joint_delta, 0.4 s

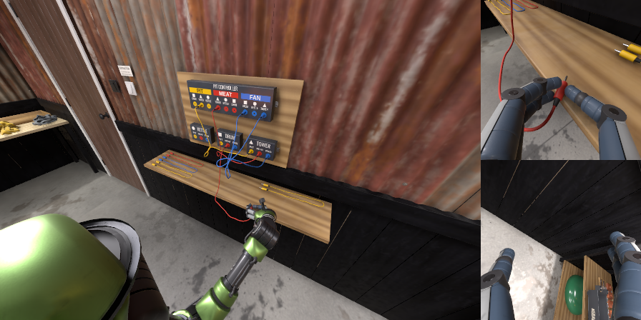R joints 6 -40 132 18 -63 27, 383 -245 738, 85 -24 -47, 23 -63 74, 126, tips 0 -75 146, 12 74 147, -12 74 147. L joints -18 1 117 -30 -59 133, 598 228 874, 51 73 -46, 78 -61 -11, 8, tips 0 14 144, 12 -8 144, -12 -15 147. Torso joints 491. Base. Head 27 34. Camera 110 41 1515, 73 38 -57, 46 -89 0

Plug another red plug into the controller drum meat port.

Rt500500500i500500500m500500500 L500500500500500500497t500499502i500501502m500502500 B500500500
